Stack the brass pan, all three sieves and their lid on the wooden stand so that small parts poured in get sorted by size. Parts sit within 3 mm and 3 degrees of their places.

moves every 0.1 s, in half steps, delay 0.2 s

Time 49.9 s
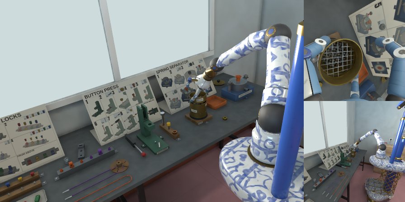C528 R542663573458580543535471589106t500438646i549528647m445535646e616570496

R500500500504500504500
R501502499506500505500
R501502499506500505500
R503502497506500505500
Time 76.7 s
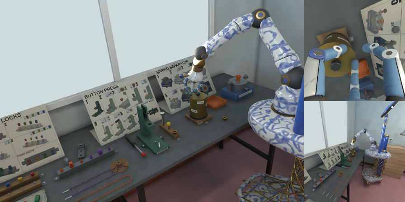C528 R538662576478596518523487596037t500473646i524514646m478514647e625565566

Rt500493502m491499502
Rt500492502m491500502
hold
R500508500m491501502
R500502500
R500492500m491502502
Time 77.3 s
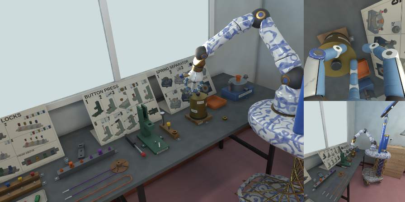C528 R538662576478596518523487597038t500473647i524514646m477512646e625565566

R501480499t500492501i502501500m491504502
R500468500t500493499i507504500m492507500e511494497
R503460500t500502498i503502500m503503499
R515448492t500499498i506504500m501504498
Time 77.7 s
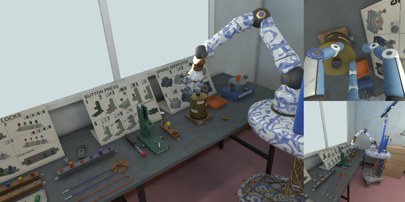C528 R538659576478596518523487597050t500464648i525514646m467514648e627564565

R529436480t500495499i509505500m497504499
R549436466t500487500i513508500m490507499
R561440458t500484500i516509500m486509500e563452444
R567446455t500482500i516509500m484509500e564458440
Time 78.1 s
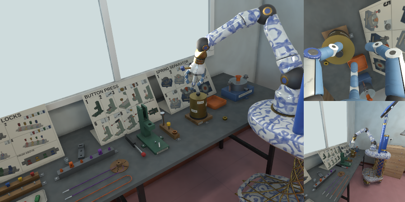C528 R542648574478596518523487596058t500462646i531518646m467518647e632559561

R561452458t500482500i517509500m483510500e558464434
R546466469t500482500i517509500m483509500
R529480480498500496500t500483500i517510500m484509500
R514490491t500485500i516510499m484509499
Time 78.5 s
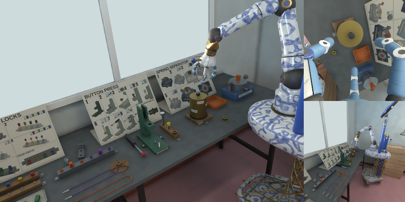C528 R556635564477595519523487596105t500439647i552530647m448530647e648548544

hold
Rt500493500i505503500
Rt500496499
Rt500498500
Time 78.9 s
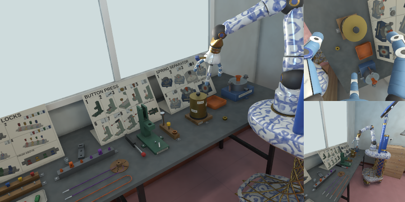C528 R559633562478596518523487597142t500421647i570541646m430540646e650548543

hold
hold
hold
hold
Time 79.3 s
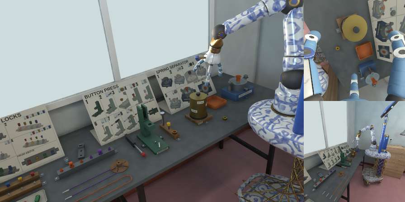C528 R559633562479596518523487597142t500418647i571541647m429541646e649548543

hold
hold
hold
hold
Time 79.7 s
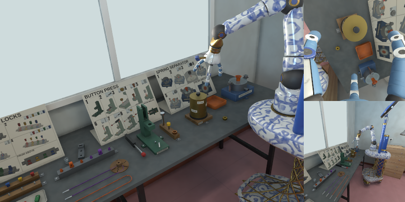C528 R559633562479596518523487597142t500418647i571541647m429541646e649548543

hold
hold
hold
hold
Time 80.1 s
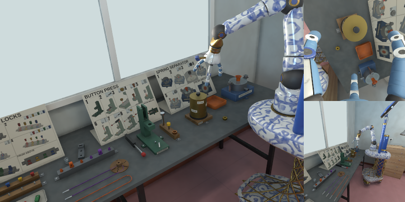C528 R559633562479596518523487597142t500418647i571541647m429541646e649548543

done
